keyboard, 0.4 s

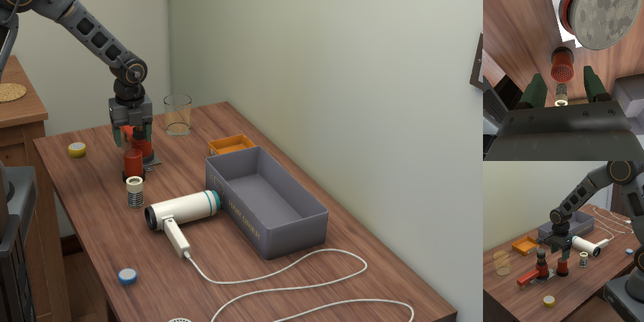R -251 803 1444, -1 100 3, 92 0 39, 64. Base. Camera 919, 1 51 86, 100 -3 0

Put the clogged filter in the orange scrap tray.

> d3 r35 w42 i6 e23 j1 x9
